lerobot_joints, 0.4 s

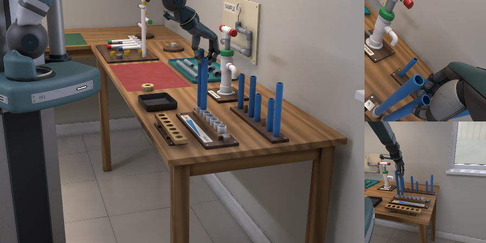R joints -66 21 111 11 1, 275 517 1019, 0 0 -100, 42 91 0, 13, tips 16 32 124, 24 60 125, 7 62 125. Torso joints 652. Base. Camera 1358 -743 1408, -64 68 -34, 73 69 0
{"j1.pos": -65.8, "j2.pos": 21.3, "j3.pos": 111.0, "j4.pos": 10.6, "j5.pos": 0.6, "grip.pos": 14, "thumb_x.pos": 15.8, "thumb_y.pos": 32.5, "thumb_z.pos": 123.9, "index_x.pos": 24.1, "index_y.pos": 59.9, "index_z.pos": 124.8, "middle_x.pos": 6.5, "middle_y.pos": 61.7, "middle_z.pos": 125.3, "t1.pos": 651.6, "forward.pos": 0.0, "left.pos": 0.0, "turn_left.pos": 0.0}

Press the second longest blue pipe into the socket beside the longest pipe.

{"j1.pos": -66.0, "j2.pos": 21.2, "j3.pos": 111.0, "j4.pos": 10.4, "j5.pos": 0.0, "grip.pos": 23, "thumb_x.pos": 15.7, "thumb_y.pos": 28.7, "thumb_z.pos": 124.0, "index_x.pos": 25.0, "index_y.pos": 63.7, "index_z.pos": 124.8, "middle_x.pos": 6.5, "middle_y.pos": 65.5, "middle_z.pos": 125.4, "t1.pos": 651.6, "forward.pos": 0.1, "left.pos": 0.0, "turn_left.pos": 0.0}
